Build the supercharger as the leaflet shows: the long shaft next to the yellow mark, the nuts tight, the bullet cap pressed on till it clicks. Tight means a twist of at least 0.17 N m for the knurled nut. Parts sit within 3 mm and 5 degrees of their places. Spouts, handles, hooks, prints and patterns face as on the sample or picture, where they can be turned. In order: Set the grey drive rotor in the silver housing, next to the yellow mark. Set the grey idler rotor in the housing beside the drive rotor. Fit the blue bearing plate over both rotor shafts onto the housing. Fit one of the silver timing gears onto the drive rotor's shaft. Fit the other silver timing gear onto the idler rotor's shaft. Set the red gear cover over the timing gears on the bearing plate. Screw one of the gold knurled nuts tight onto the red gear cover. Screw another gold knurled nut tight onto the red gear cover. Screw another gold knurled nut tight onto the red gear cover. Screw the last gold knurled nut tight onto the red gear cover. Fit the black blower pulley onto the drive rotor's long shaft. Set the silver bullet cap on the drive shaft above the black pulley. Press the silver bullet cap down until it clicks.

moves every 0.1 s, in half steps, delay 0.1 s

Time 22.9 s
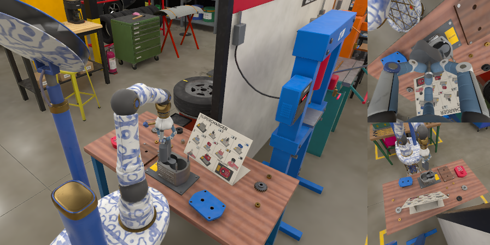C533 R479700517499600499524501597010t500487632i511507633m488506633e451605447

R573538523501534498500
R551546518501534498500
R527540514501534498500
R508528506501532498500m524488475
R503510499501520498500
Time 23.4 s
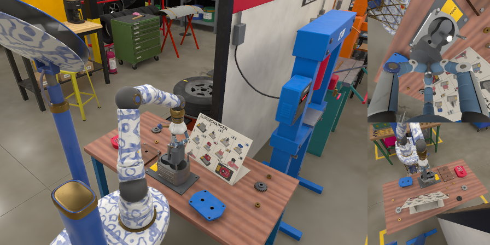C533 R493712523500600499553501585010t500487632i511507633m488506633e450612464

R499498497500508500500
hold
R500490500
R500492500
R500504500503498499500
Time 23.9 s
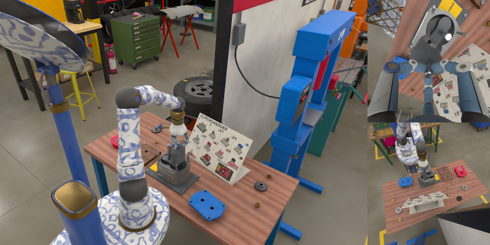C533 R493713523500600499558501581010t500487632i511507633m488506633e450612466

R499518502504498500500
R497534501504498502500
R497548501504500502500
R500556500
R501556498
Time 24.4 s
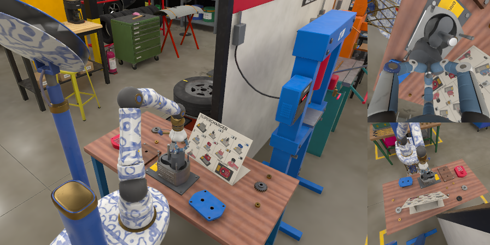C533 R493724524499600502558499582010t500487632i511507633m488506633e450614470

R501556498e501524538
R499552497
R499536497
R499520497
R501510498
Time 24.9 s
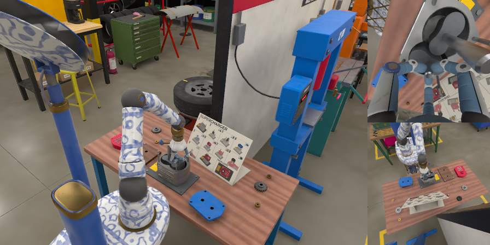C533 R493739524499600502558499582010t500487632i511507633m489506633e451620479

R500508500
R500506500
R499504497500498500500
R499498497
hold
